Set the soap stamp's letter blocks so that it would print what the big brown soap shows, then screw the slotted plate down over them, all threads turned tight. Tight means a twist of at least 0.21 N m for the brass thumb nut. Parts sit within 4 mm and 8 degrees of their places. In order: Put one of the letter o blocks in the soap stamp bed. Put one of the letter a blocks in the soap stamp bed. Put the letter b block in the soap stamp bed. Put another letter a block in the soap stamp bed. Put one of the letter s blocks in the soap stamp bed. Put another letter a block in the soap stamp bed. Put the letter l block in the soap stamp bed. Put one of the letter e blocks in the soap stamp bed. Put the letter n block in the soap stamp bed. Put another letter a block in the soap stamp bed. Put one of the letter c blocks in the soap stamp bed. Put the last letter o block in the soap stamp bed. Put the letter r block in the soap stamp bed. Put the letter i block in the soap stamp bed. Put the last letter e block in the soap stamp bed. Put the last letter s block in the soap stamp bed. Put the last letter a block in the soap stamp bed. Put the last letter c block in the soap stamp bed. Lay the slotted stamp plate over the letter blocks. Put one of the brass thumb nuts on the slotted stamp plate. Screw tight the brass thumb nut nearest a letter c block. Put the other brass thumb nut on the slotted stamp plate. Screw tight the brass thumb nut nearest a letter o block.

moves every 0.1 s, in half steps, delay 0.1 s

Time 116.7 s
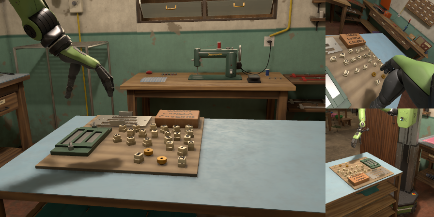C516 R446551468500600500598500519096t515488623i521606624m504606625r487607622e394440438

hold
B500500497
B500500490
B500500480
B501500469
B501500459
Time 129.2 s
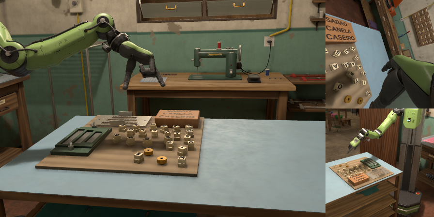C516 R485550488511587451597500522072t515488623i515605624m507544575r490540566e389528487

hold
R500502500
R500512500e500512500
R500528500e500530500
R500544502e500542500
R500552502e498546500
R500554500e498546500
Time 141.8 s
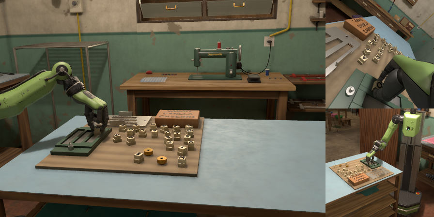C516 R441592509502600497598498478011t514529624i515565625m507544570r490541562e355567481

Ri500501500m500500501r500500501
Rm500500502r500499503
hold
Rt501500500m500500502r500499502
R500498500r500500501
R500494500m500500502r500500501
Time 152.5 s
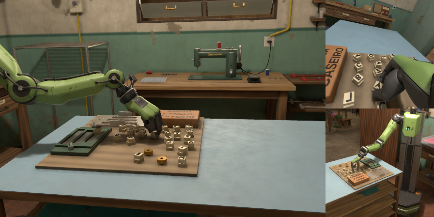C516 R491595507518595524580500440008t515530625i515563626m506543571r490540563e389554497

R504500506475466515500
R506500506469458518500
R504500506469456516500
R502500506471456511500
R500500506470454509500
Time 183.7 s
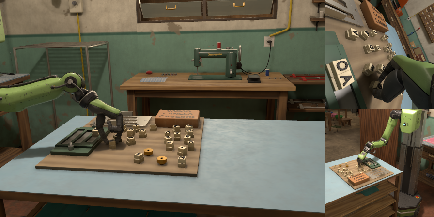C516 R457595487516589457594500535009t516529624i516561626m506544571r490541563e356558486

R492504504465454484500
R492506504465456480500
R492506502467460478500
R494504500479476485500
hold
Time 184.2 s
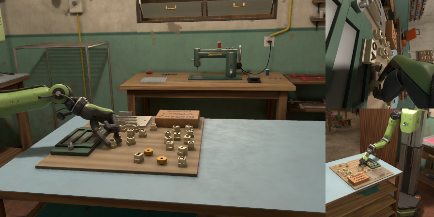C516 R456596488546570446576501565009t516529624i516561626m506544571r490541563e345559484

hold
R502500502500500500500
hold
hold
Rt500502500
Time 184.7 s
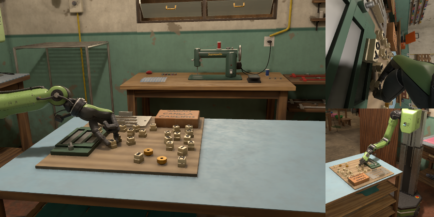C516 R456596488547569445575501566009t516529624i516561625m506544571r490541563e345559484

Rt500501500i500499500
Rt500499500i500501500
Rt500498500i500503500
Rt500497500i500504500
Rt500497500
Rt500499500i499504500m500500501r500500501
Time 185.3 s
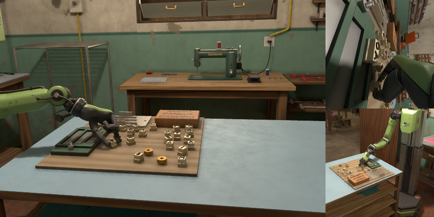C516 R456596488547569446575501566013t516526624i516564626m506544571r490541563e345559484

R500500500m500500502r500499502
Rr500499503
Ri500501500m500500502
hold
R500494500
R500486500502502500500
R502478500512516509500
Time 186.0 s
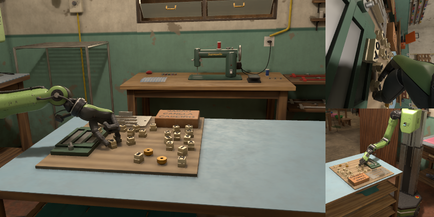C516 R456595488547570445576500565015t516526624i515568626m506544574r490540566e345559484

R506474498527534519500
R510480498539550524500
R512488495547562524500
R510492494549570518500
R506494492549572512500
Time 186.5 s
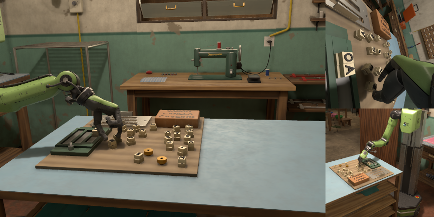C516 R457591487513590459595500530015t516526624i515568626m506544574r490540566e359557485

R504496492548574504500
R502498490548576498500
R500498490548576490500
R498498490547574482500
R494500492547570474500
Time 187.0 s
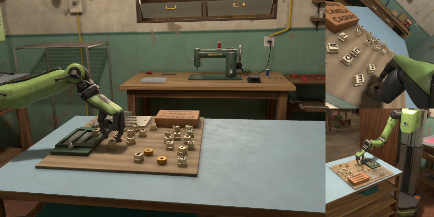C516 R457591487500600500593500462015t516526624i515568626m506544574r490540566e361555482

R492500492545562470500
R494500494529538479500
R500498498512514491500
hold
hold
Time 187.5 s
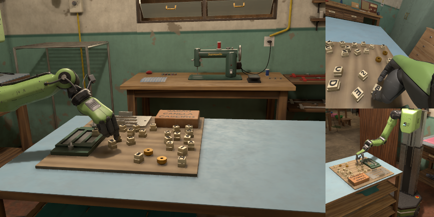C516 R457591486521595523573500432015t516526624i515568626m506544574r490540566e356556479

R498518498500498500500
R498530496500496500500
R498524498
hold
hold
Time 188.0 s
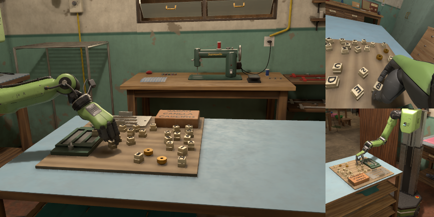C516 R457595486521595523574500433015t516526624i515568626m506544574r490540566e355556479

hold
Rt499504500i500495500
hold
Rt500504500i500494500
Rt500504500i500494500
Rt500499500i500498500
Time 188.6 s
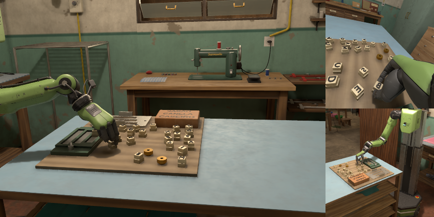C516 R457595486521595523574500433009t515529624i515563626m506544574r490540566e355556479

Rt500502500i500497499m500500499r500500499
Rt500502499m500500498r500500498
Rt501505499i501496499
Rm500499498r500501498
R500500500
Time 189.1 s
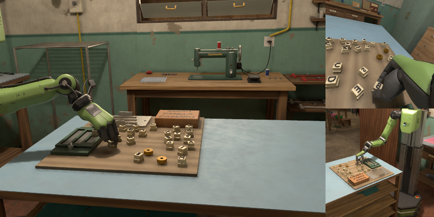C516 R457595486521595523574500433009t515529624i516561626m506544572r490540564e355556479

hold
R502500502492490506500i500496499m500500499
R504500504479474517500
R506502506469462522500
R506502506467454522500
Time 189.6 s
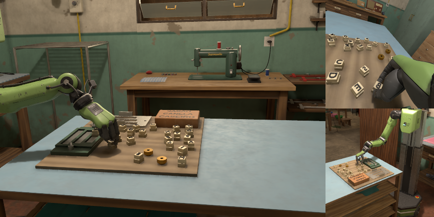C516 R457595486511598515582500442008t515529624i515561626m507544571r490541563e359556482

R504502506467452518500
R500502506469450514500
R500502504476460509500
R500502502488480503500t499504499
hold
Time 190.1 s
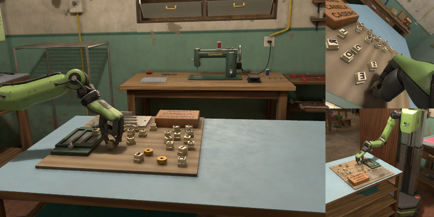C516 R457595486497599490598500478008t516529624i515561626m507544570r490541563e362556484

R500502500500500500500
hold
Rt499502500i500498500
Rt501500500i500501500
Rt500499500i500501500
Rt500497500i500503500
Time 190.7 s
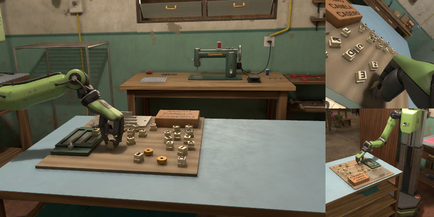C516 R457595486498599490598500479010t516528625i515562626m507544570r490541563e362556484

Rt500496500i500504500
R500500502t500496500i500504500
Rt500499500i499503500
Rt500501500i500503500m500500502r500500501
Rr500499502
Rt499501500m500500502r500499503
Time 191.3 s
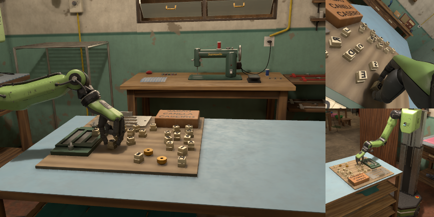C516 R457596487497599490598500479015t516526625i515568626m507544572r490540564e362556484

Rm500500502
Ri499500500
R500496500
R500490500
R500482500500502500500
R500478500502506500500
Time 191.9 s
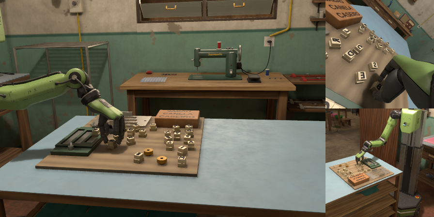C516 R457593487498599490598500478015t515526625i515569626m507543574r490540566e362556484

R500480498510518498500
R500488496518532493500
R498494496518530493500
R498498498510516498500
hold
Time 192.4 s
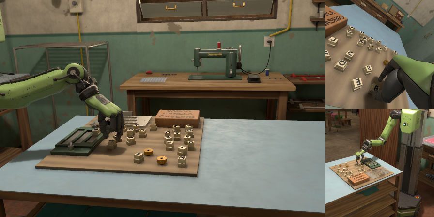C516 R457591486500600501592500460015t515526625i515569626m507543574r490540566e362555483

hold
R498518498502502498500
R498530496504504498500
R498524498
R500508500
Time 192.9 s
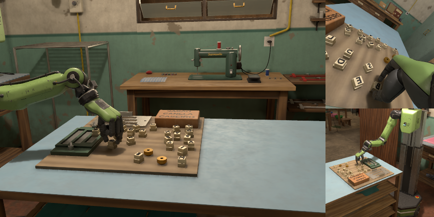C516 R457595486501600503591500458015t515526625i515569626m507543574r490540566e361556483

hold
hold
Rt500505500i501493500
Rt500506500
Ri501492500
Rt500505500i501492500
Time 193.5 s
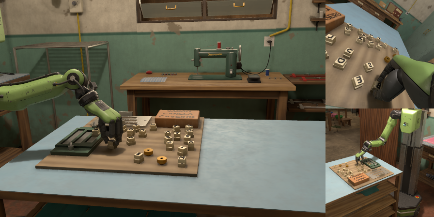C516 R457595486501600503591500458009t515530625i515563626m507543574r490540566e361556483

Rt500503499i500495498r500500499
Rm500500498r500500498
hold
Rm500500497r500501498
hold
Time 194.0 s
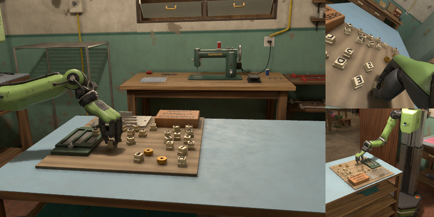C516 R457595486501600503591500458008t515529625i515561625m507544571r490541563e361556483

hold
R500474502500504500500
R496450504
R479438517498494494500
R455446532494482490500
R436466543491472488500
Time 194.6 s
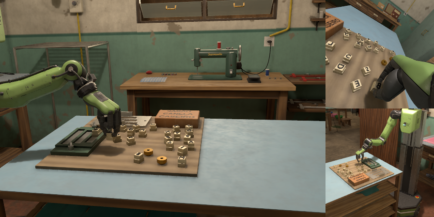C516 R454585488504600502592497460008t515530625i515561625m507544571r490541563e357556481

R430488549491466488500
R440504545493470488500
R458510534496478492500
R479508519498488496500
R494504508
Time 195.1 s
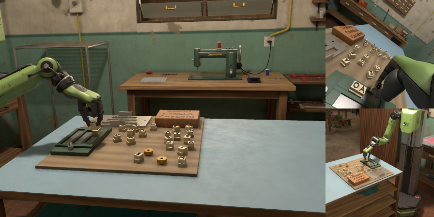C516 R440583498513599498598487484008t515529625i515561625m507544571r490541563e341559482

hold
hold
hold
hold
R498510500500498500500
R498522502498496500500
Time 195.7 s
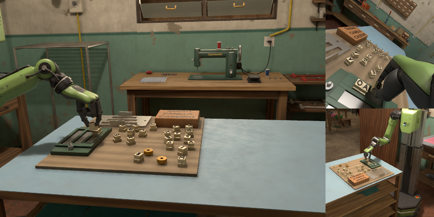C516 R439583498514599498598486485008t515529625i515561625m507544571r490541563e340559482

R498526502500496500500
R500524502
R500518500
R500514500502500500500
R496510502
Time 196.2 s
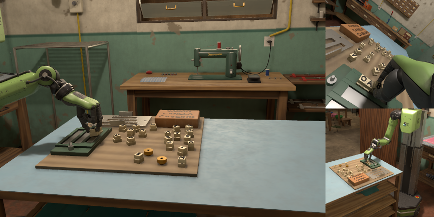C516 R439590499514599498598486487008t515529625i515561625m507544571r490541563e339559483

R494506504
R498502504498500504500
R504502504496500510500
R508504504495500516500
R508504502495502516500
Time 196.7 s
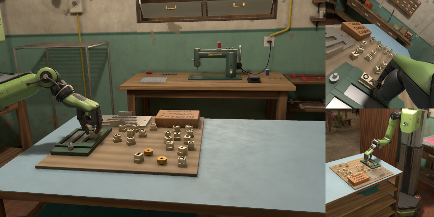C516 R439591499507600497599493487008t515530625i515561625m507544571r490541563e342560485

R506502500496500510500
R502500500498500504500
R500500500
hold
Ri500498500r500500499
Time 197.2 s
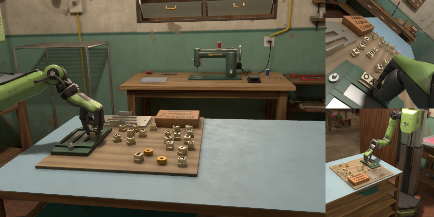C516 R439591499502600495599498487008t515529625i515561625m507544571r490541563e345560487

Rt500501500i500499500r500500499
Rt500499500i500501500r500500501
Rt500498500i500502500r500500501
Rt500497500i500503500
hold
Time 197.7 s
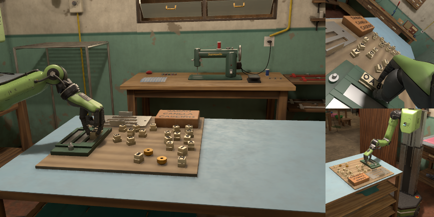C516 R440591499502600495599497487011t515528625i515563626m507544571r490541563e345560487

Rt500499500i499502500m500500501r500500501
Rm500500502r500499502
Ri500501500
Rt500501500i500501500m499500502
Rr500500501
R500494500
R500488500m500500501
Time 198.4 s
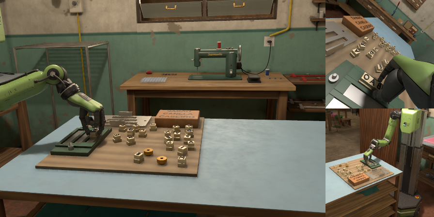C516 R440591499502600495599497487013t515527625i515566626m506544573r490540566e345560487

R500478502
R502472504498498500500
R513474517490482500500
R526482535482464501500
R536490550476450501500
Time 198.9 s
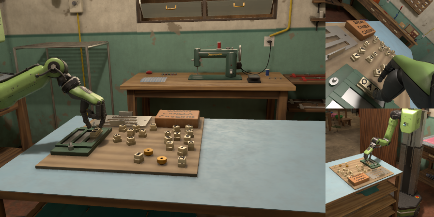C516 R442585503503599489600497500013t515527625i515566626m506543574r490540566e349560490

R543498560472440499500
R545502564470436493500
R545502566469436489500
R545502568469438485500
R543506566471446483500
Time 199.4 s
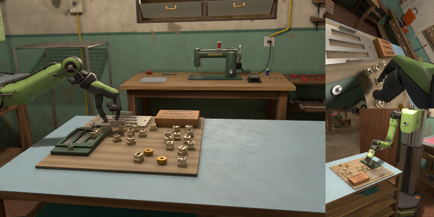C516 R455585518522592468584499554013t515527625i515566626m506543574r490540566e357560507

R530522549479462487500
R517530527490480490500
R507524512496492496500
hold
hold
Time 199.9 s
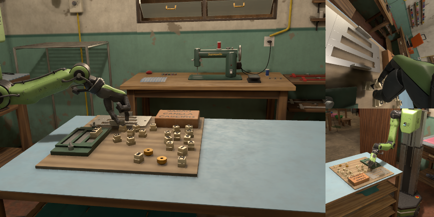C516 R460590525534587464573500569013t515527625i515566626m506543574r490540566e358560513

hold
hold
R504500498515518517500
R508500496528540533500
R510500496534552534500
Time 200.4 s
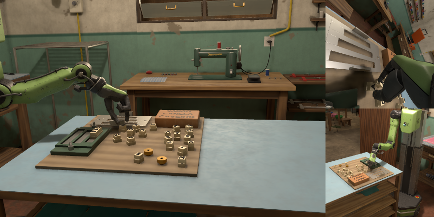C516 R460590525519593469581502558013t515527625i515566626m506543574r490540566e363559512

R508502496533556528500
R506500494533558522500
R504500494533560518500
R502502492533564514500
R502504492533564510500
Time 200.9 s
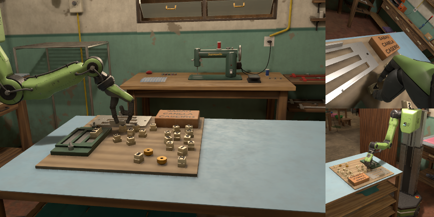C516 R461590525490599498599510509013t515527625i515566626m506543574r490540566e371556510

R500506492532564504500
R498508492532562502500
R498516494524548499500
R500522496516530499500
R500518498508514500500
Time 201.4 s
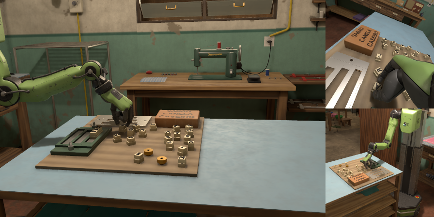C516 R461594524493596527593516467013t515527625i515566626m506543574r490540566e369557507

hold
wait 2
R500500500t500506500i500494500
hold
Rt501506500i501493500
Rt501503499i501496499
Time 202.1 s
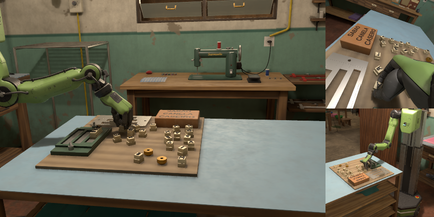C516 R461595524494596528593516465008t515530625i515563626m506543574r490540566e368557507

Rt501504498i501495498m500500498r500500498
Rm500500497
Rt500504499i500496499r500500497
Ri500497499m500500498
hold
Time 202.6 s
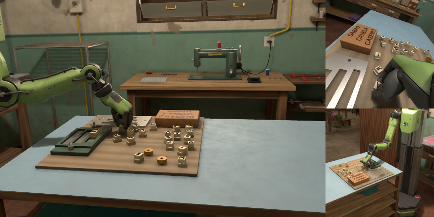C516 R461595524494596528593516465008t515530624i515562626m506544572r490540563e368557507

hold
R500474500
R500448496500504500500
R496440468500516500500
R491450436500528500500
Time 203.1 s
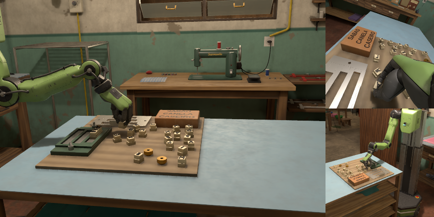C516 R461588523495596528592516463008t515530624i515562626m506544571r490540563e370557505

R485472403500542500500
R482490383500552500500
R484500377500558500500
R484506385500556500500
R490528416500538500500
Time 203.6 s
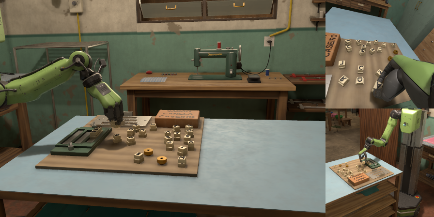C516 R457583496508596528568516428008t515530624i515562626m506544571r490540563e366555486

R494552452500516500500
R497556480498502500500
R498544492498496500500
R500526498
R500508500
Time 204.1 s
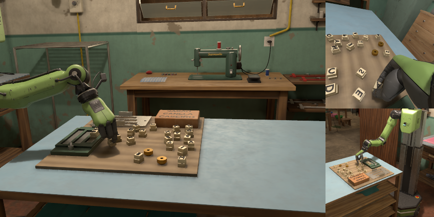C516 R456594487510596527560516421008t515530624i515562626m506544571r490540563e363555483

R500500500500500500500
hold
Rt500503499
Rt500501500i500499500
Rt500499500i500501500
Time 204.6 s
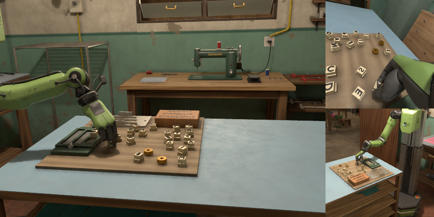C516 R456595487510596527560516421008t515530624i515562626m506544571r490540563e363555483

Rt500498500i500502500
Rt500497500i500504500
Rt500496500i499505500
Rt500497500
Rt500499500m500500502r500500502
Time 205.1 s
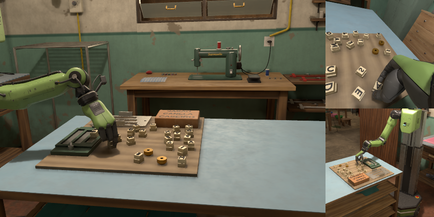C516 R456595487510596527560516421016t515525625i515568626m506544571r490540563e363555483

hold
Rm500500502r500500503
R500498502m500500502
R500492502
R500486502498496502500i500499500
R502482502486476509500
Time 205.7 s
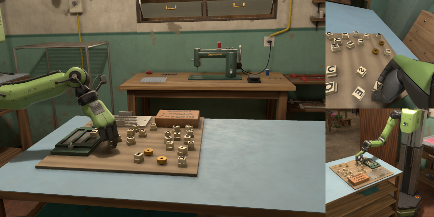C516 R456594487510596527560515422016t515525625i515568626m506543574r490540566e363555483

R506482504477454515500
R506488506469434518500
R504494508465424516500
R502498510462418510500
R498500510460418504500
